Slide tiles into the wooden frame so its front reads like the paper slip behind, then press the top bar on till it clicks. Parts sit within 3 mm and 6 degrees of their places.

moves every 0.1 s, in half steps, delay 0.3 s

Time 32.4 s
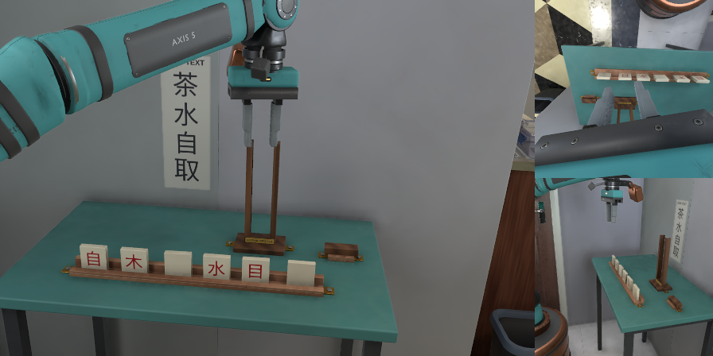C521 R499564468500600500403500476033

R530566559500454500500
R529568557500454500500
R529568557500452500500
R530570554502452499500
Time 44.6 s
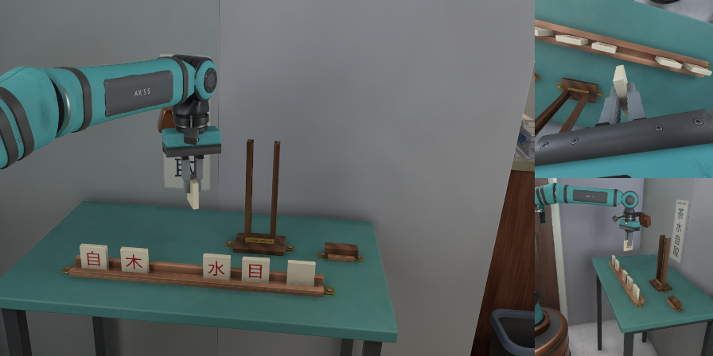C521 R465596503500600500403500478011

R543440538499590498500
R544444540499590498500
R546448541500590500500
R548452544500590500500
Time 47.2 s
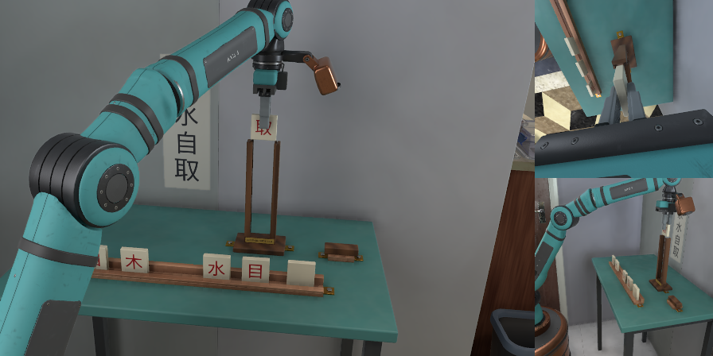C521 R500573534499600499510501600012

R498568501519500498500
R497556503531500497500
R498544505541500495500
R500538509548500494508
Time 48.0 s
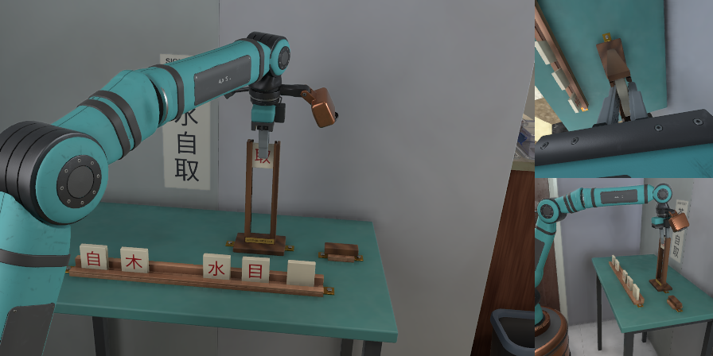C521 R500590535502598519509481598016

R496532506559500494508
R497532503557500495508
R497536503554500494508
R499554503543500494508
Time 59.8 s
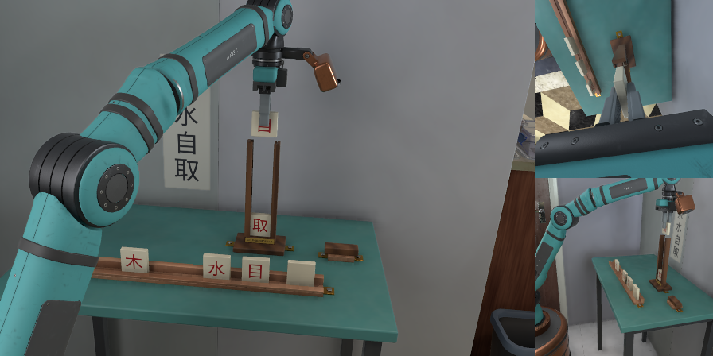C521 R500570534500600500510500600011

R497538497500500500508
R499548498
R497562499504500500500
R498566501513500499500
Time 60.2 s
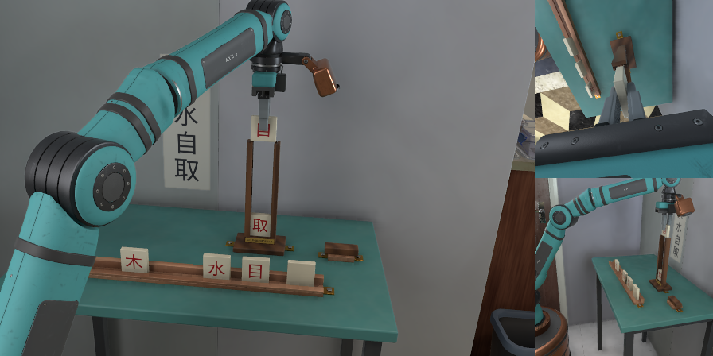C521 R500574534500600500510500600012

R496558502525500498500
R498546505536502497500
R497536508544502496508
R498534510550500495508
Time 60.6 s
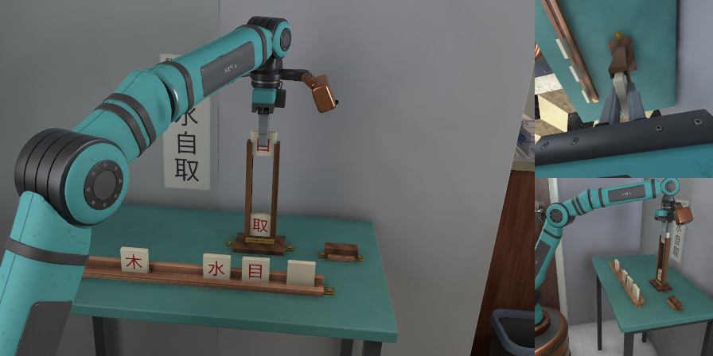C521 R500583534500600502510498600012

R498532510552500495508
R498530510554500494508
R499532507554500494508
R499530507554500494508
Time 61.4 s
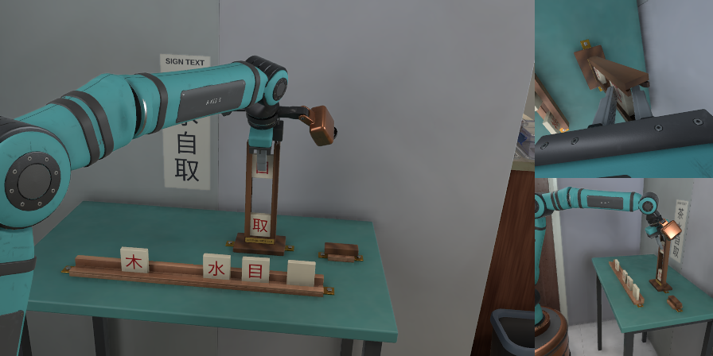C521 R500595535504588547509453588025

R496566502531502497508
R497578503519500498508
R497574503508500499508
R497560503
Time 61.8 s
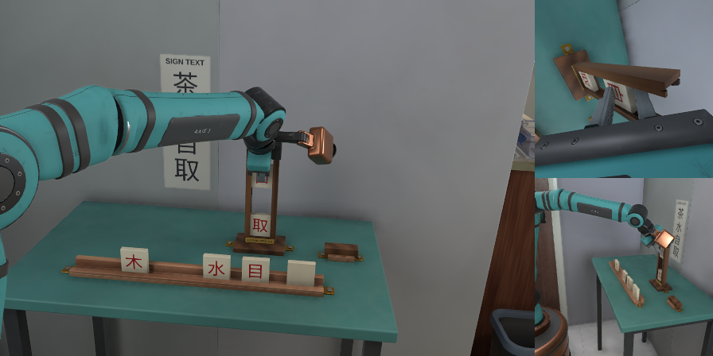C521 R500602535506572569507431572030

R497536503
hold
hold
hold
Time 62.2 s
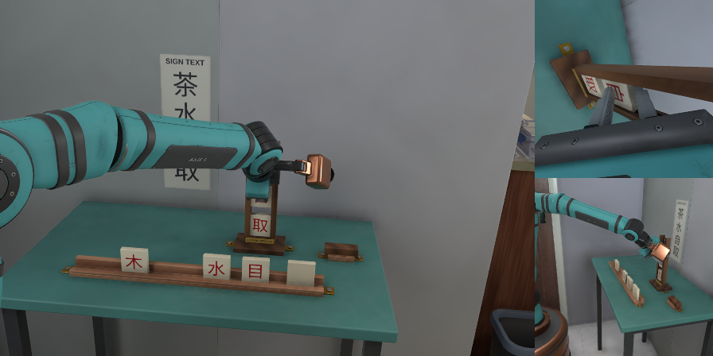C521 R500614535507569572507427568031

hold
R499496498500500500500
hold
hold
R497496499
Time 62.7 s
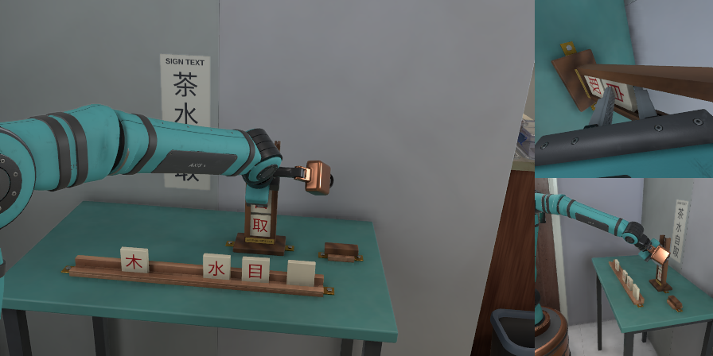C521 R500615535507569572507427568031

R498496496500500500500
hold
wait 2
R499496498502500499510
R498496496502500499503
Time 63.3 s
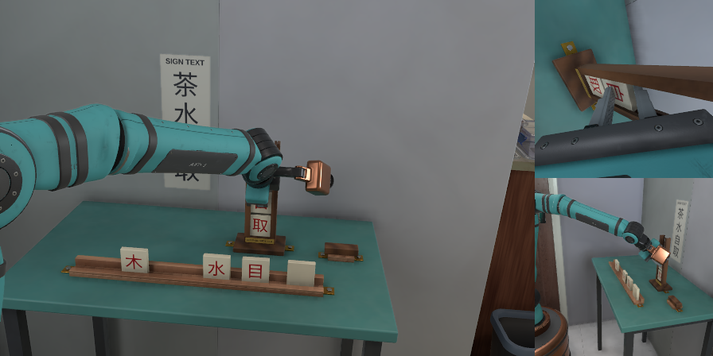C521 R500615535507569572507428569030

R498492495
R494480485504500500500
R492466471502500499500
R491452449492500501500
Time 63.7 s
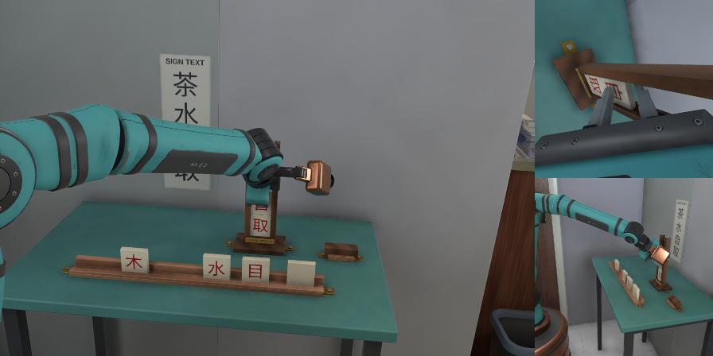C521 R500615535507569572507428569033

R488448433477500502500
R481464421464500503500
R469486415456500504500
R458512416451500504500
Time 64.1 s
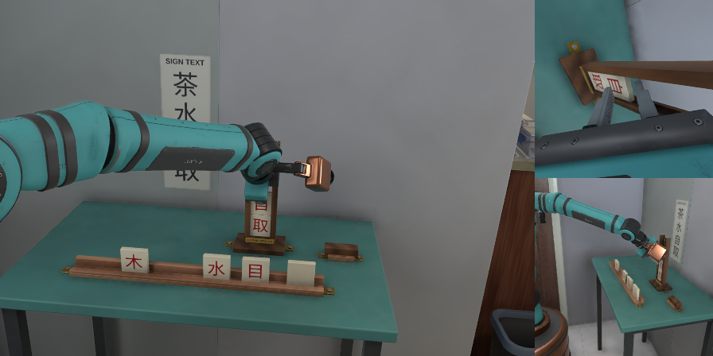C521 R499610530507570571507428570033

R452528416450500505500
R447538419450500505500
R446544421450500505500
R447548425450500505500
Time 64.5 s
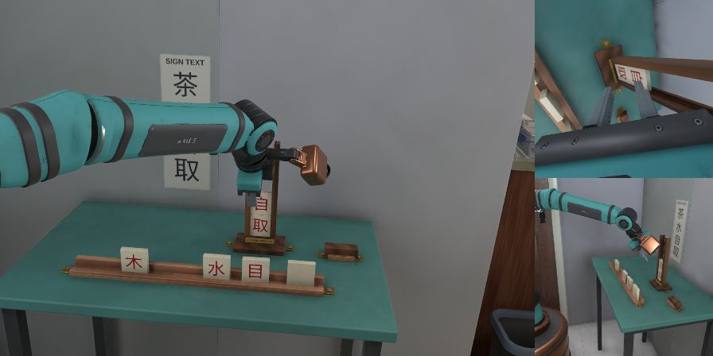C521 R494609517505585553508447584033

R448550427448500505500
R447552429448500505500
R449552433451498504500
R456548445464498503500
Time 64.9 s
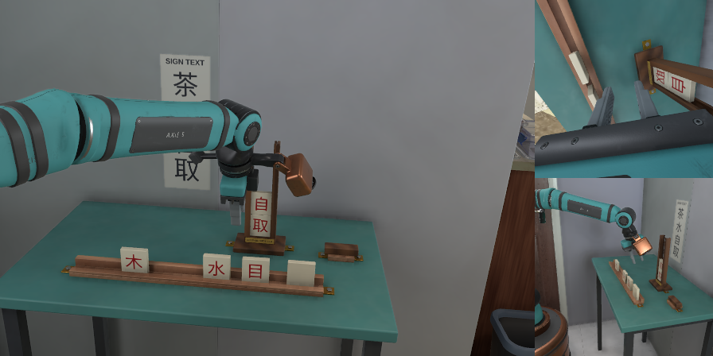C521 R485617503502597524510475596033

R466538458477498502500
R481522476487500501500
R488510488
hold
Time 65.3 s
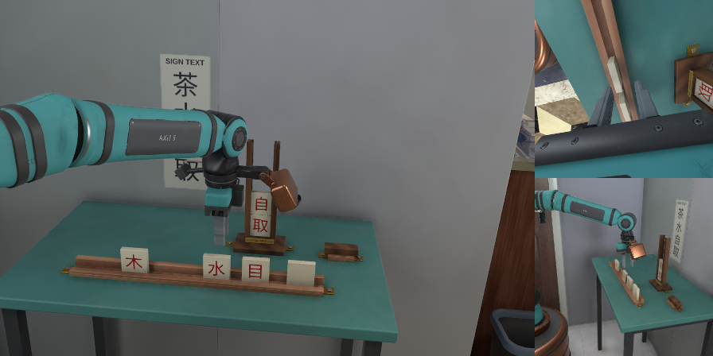C521 R478625494501600503510497600033

hold
hold
R499516498
R499534498
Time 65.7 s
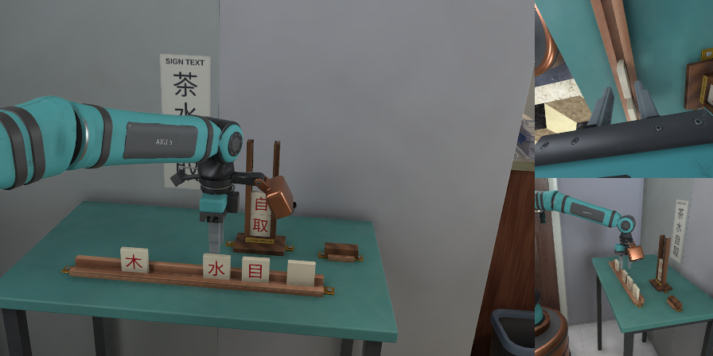C521 R477627492500600500510500600033

R499546498501500502500
R499544498
R499530498
hold
hold
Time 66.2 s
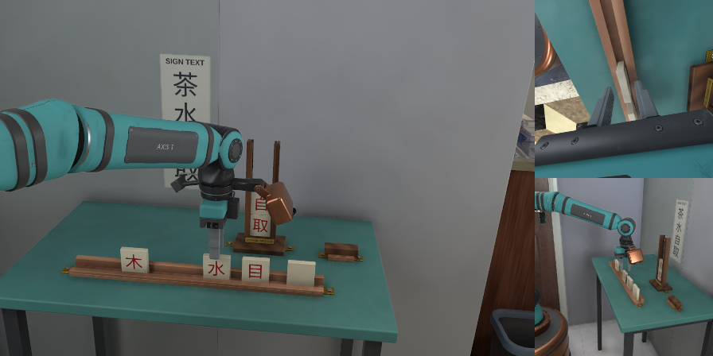C521 R477632492500600500510500600033

hold
hold
R497498499500500500467
hold
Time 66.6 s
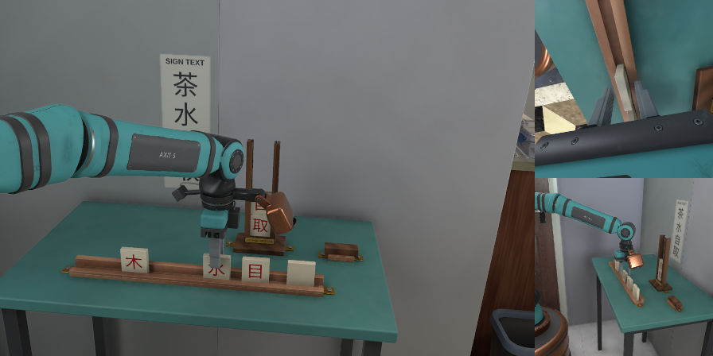C521 R477635492499600500510500600033

hold
hold
R499484498
R499462498
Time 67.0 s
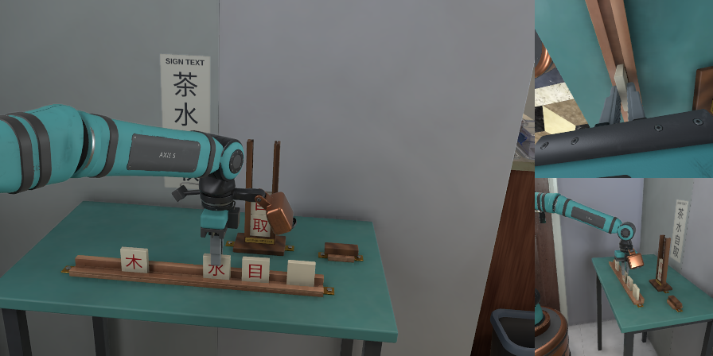C521 R477635492499600500510500600011

R500428500
R502394504
R504370509
R508358518
R514356527
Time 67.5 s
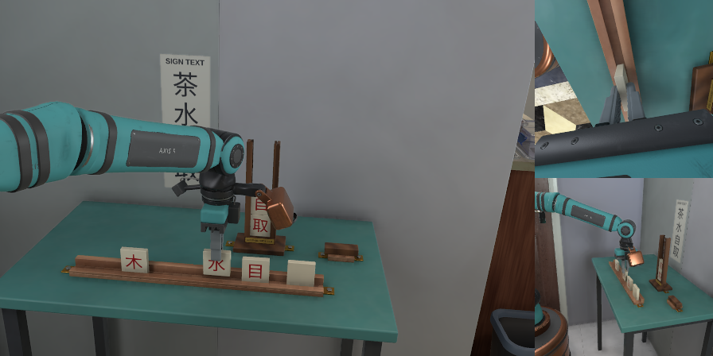C521 R477631492499600500510500600011

R519358538
R525360546
R529364557
R535372565
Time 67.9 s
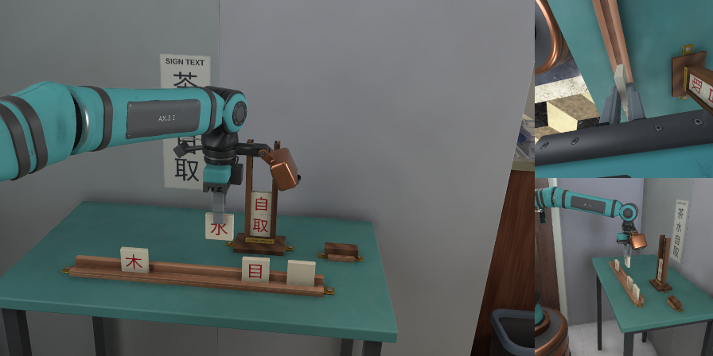C521 R479606496499600500510500600011

R540380576
R547392586
R552404597
R557424604
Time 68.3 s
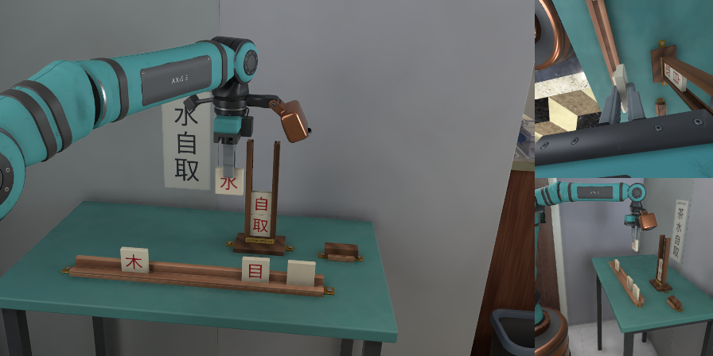C521 R484585505499600500510500600011

R557446606
R553466595
R542484575
R526494550
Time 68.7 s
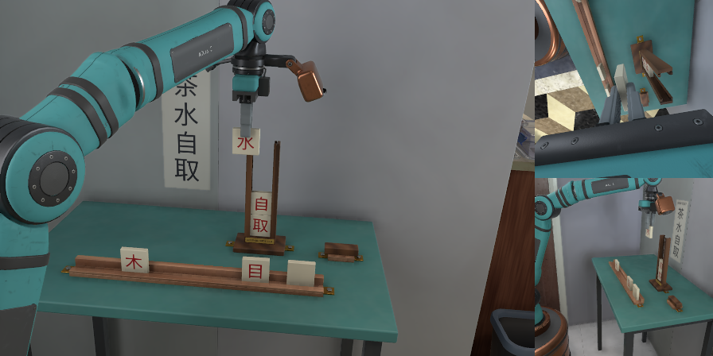C521 R491571519500600500510500600011

R513498525
hold
hold
hold
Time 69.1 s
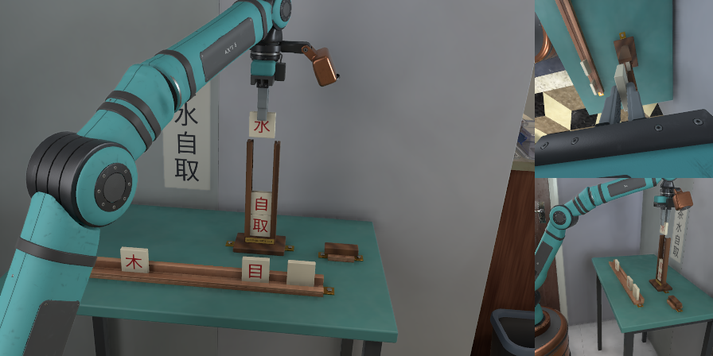C521 R499567533499600500510500600011

R497506499
R497514499
R497520499
R497524499
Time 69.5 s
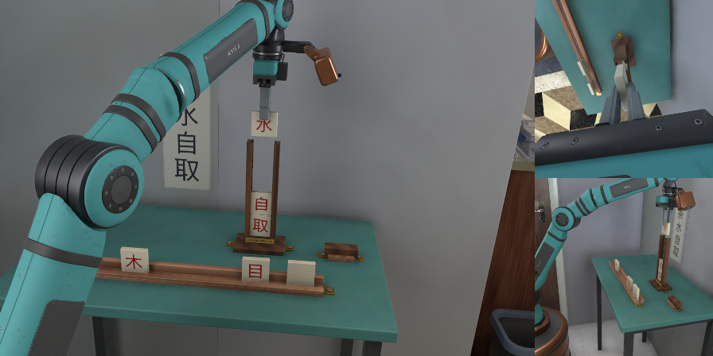C521 R500567534499600500510500600011

R497530499
R497538497
R497556499
R497570499
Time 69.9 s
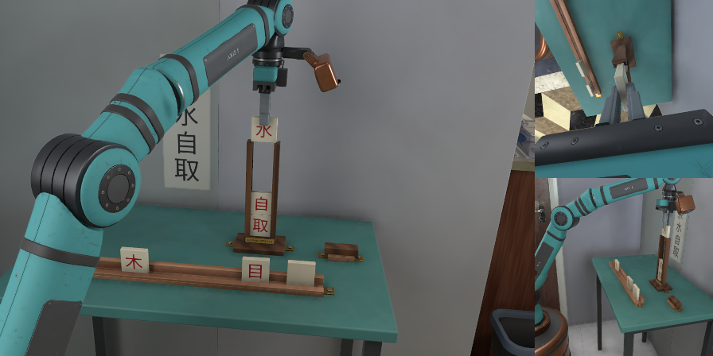C521 R500571534499600500510500600011

R499582498
R499588498
R497586497
R497584497
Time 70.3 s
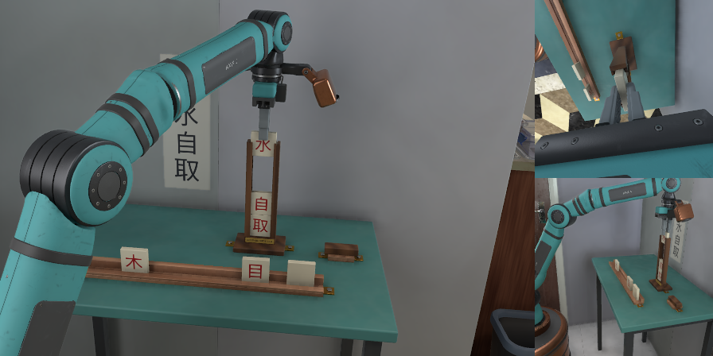C521 R500582534499600500510500600011

R497570497
R498552496
R498530496
hold
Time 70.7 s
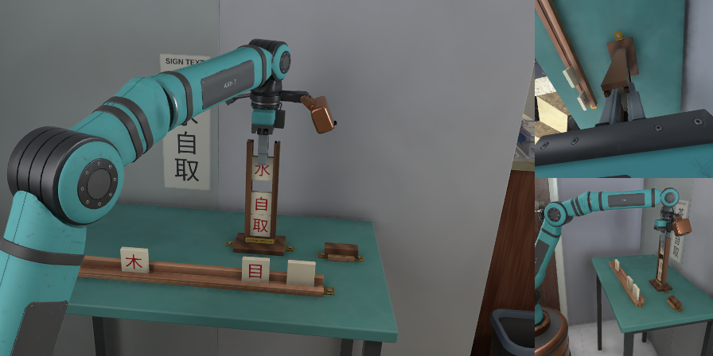C521 R500597534499600500510500600011

hold
R497496499
hold
hold
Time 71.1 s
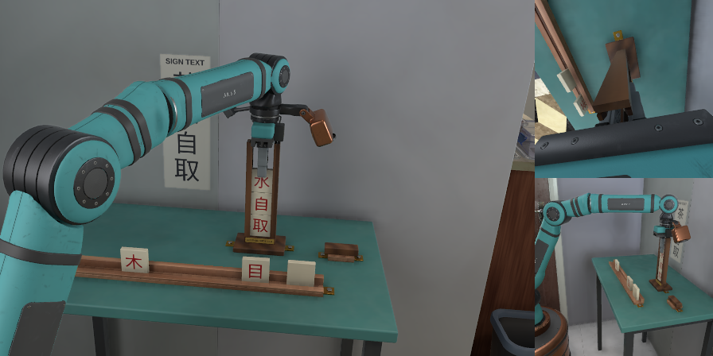C521 R500601534499600500510500600011

hold
R499496498500500500522
hold
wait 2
R497494497
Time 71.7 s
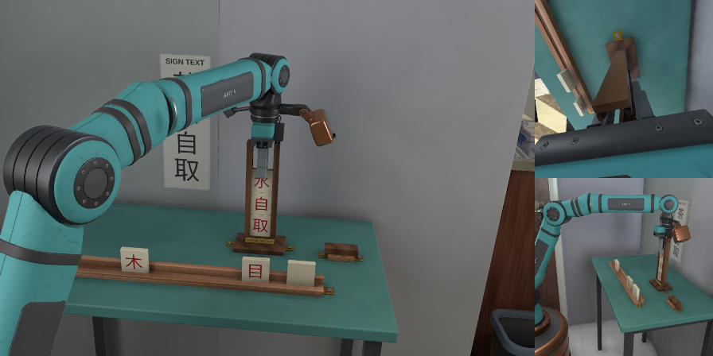C521 R500601534499600500510500600033

R497474497
R496454491
R494440461
R493444424
R504466389
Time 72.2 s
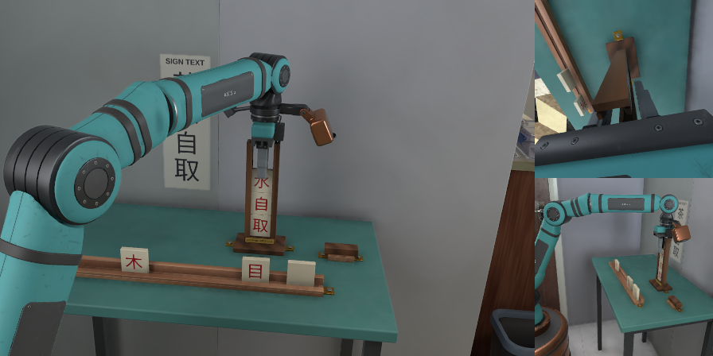C521 R500600534499600500510500600033

R516496373
R535526371
R551546377
R562560388499500498500
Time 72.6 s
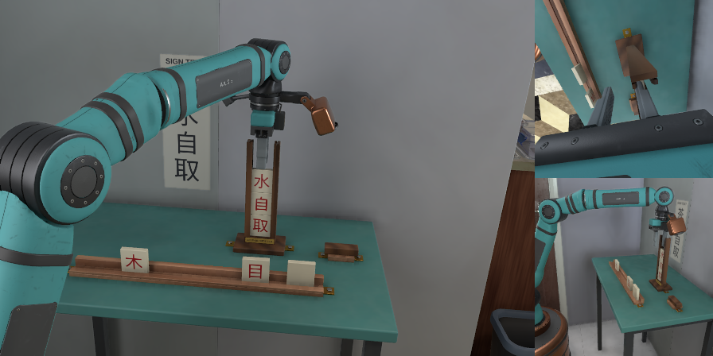C521 R500592522499600500510500600033

R569572398
R568586411
R566596421
R554602439
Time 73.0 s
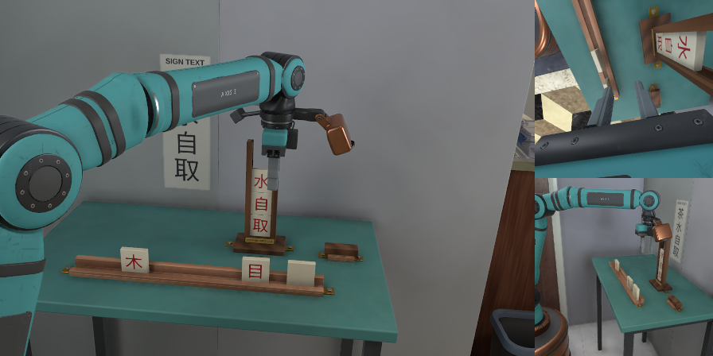C521 R508600503499600500510500600033

R541602454
R523586472
R512566484
R504536494
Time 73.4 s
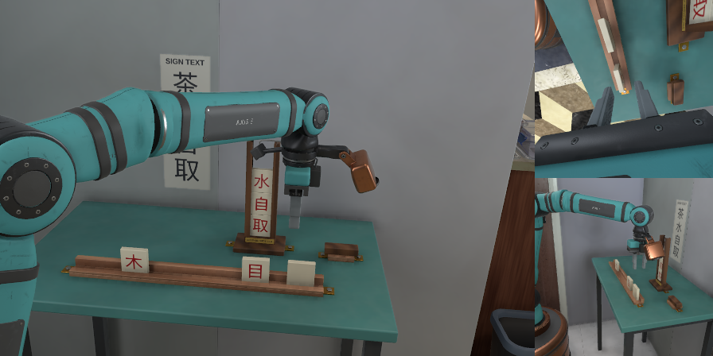C521 R519616491499600500510500600033

hold
hold
R497498499
hold
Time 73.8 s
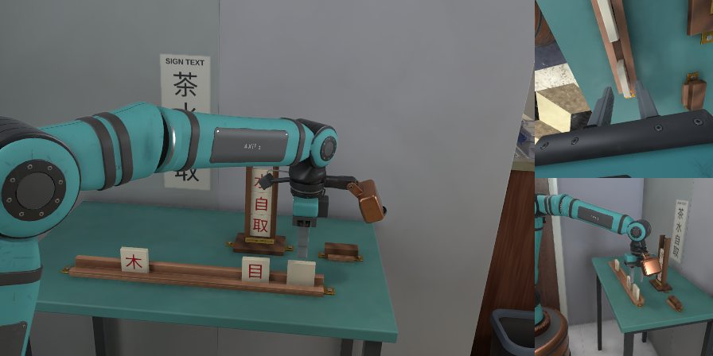C521 R521627488500600500510500600033

hold
R499516498
R499534498502498499500
R498546496
R497544497
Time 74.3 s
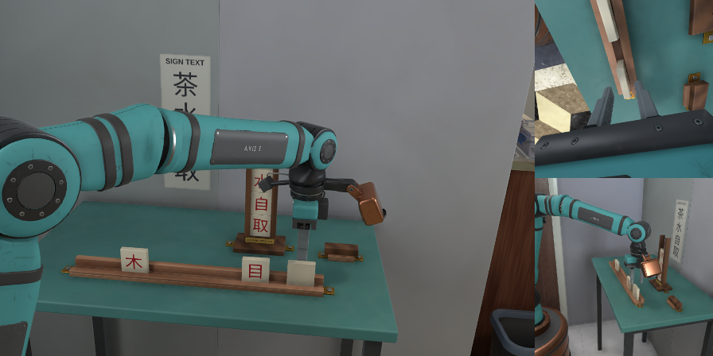C521 R521627488500600500510500600033

R497530497
hold
hold
hold
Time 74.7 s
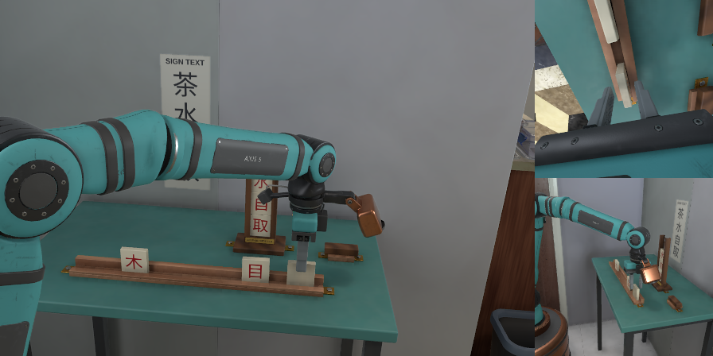C521 R521635488500600500509500600033

hold
R499496498500500500467
hold
hold
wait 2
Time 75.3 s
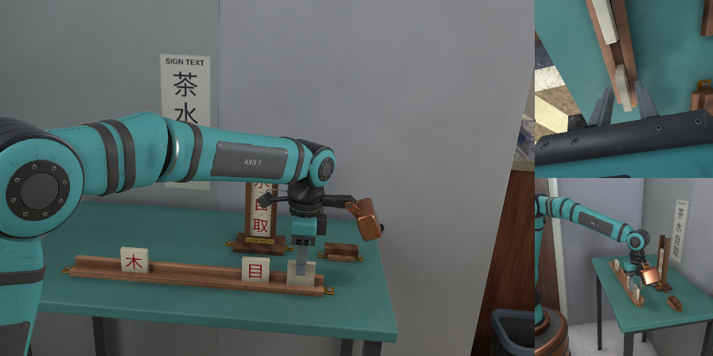C521 R521635488500600500509500600023

hold
R497486499
R497466499
R497440499500492500500
R496418502500476500500
R495406504500454500500
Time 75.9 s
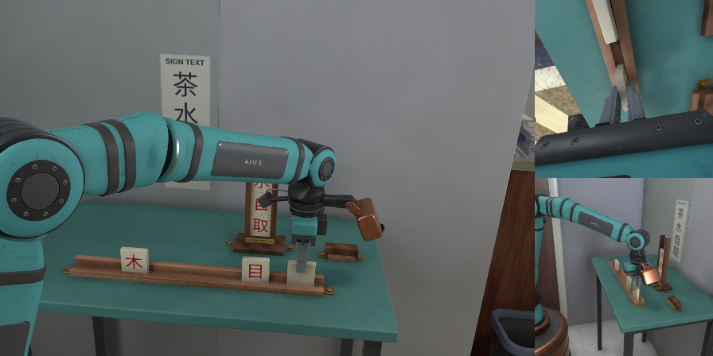C521 R521635488500600500509500600011

R494408507500434500500
R493414510500420500500
R492420512500414500500
R491422515500412500500
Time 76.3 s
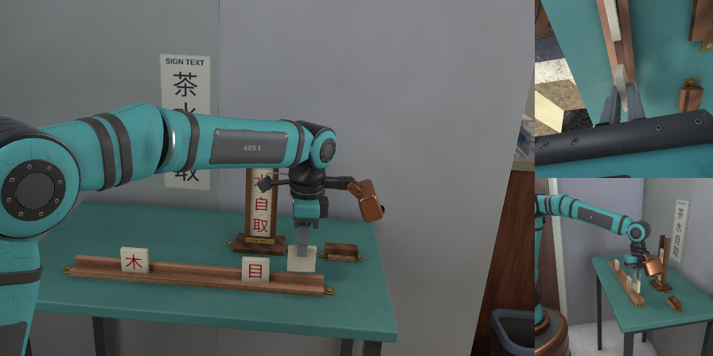C521 R521622489500600500493500600011

R490422517500412500500
R487424519502412499500
R486424524503412501500
R484426524501412502500
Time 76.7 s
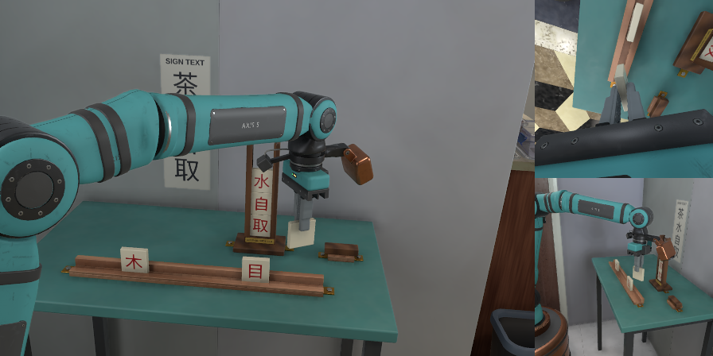C521 R520610491500600500447500585011

R484428529500410500500
R481430532500410500500
R480430535500410500500
R479432536501412502500
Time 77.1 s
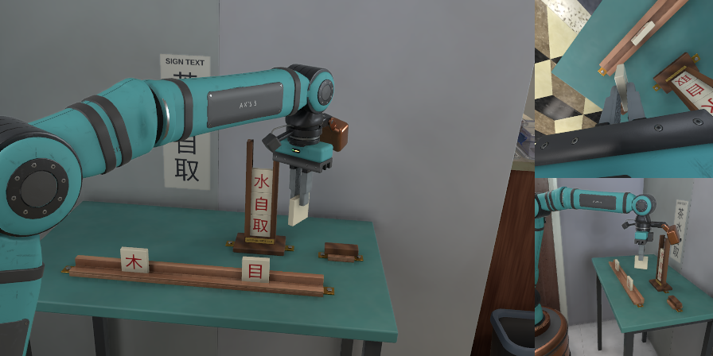C521 R518599494500600500416500554011

R478436540501412502500
R477438543501412502500
R476440545500412500500
R475444548500412500500
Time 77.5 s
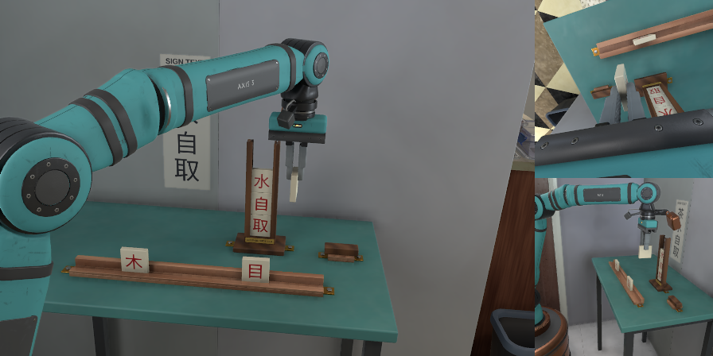C521 R515587501500600500400500500011

R472448551500412500500
R471450554500412500500
R470454555500412500500
R469460559500410500500
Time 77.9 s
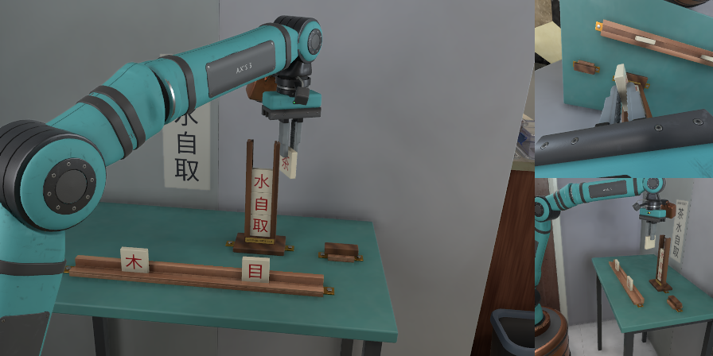C521 R512578508500600500410500457011

R470466561500410500500
R467472565500414500500
R463478571500422500500
R464484566500440500500
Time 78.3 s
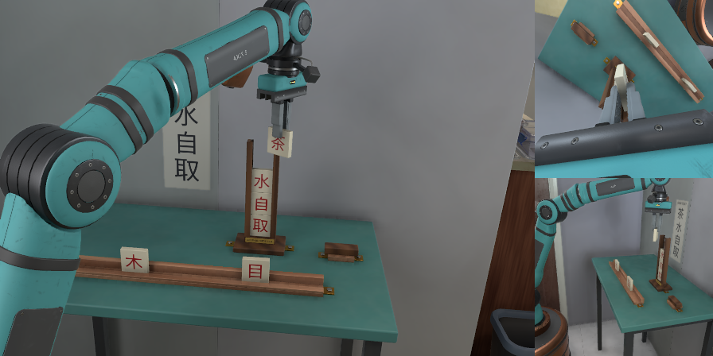C521 R508571517500600500442500419011

R469492559
R478496540
R486498522500496500500
hold
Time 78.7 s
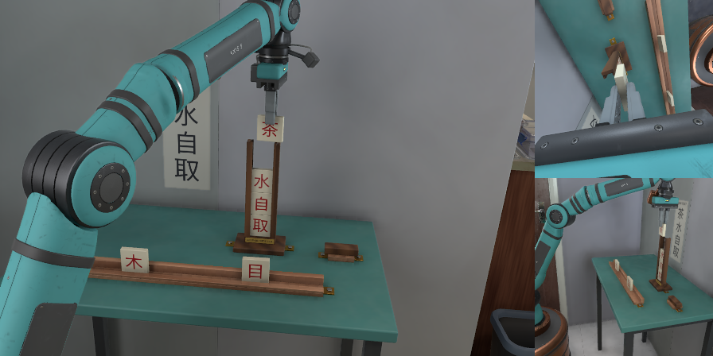C521 R502567530500600500487500401011

hold
hold
R499506498
R499514498
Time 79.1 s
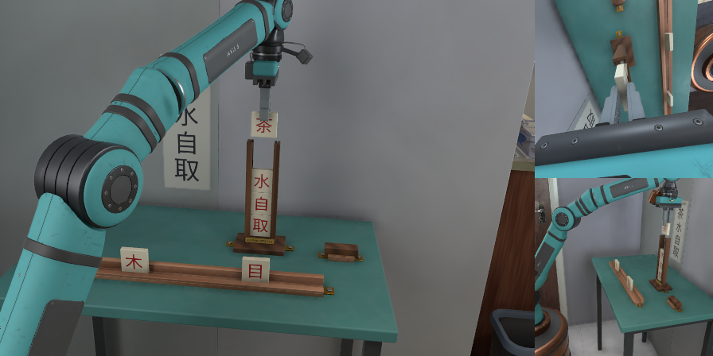C521 R500567534500600500491500400011

R499520498
R498524496
R498530496
R498540496
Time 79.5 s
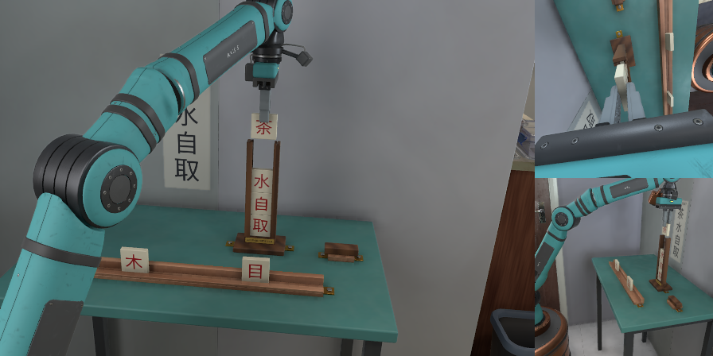C521 R500570534500600499491499400011

R497556499
R497568499
R497566499
R498552496
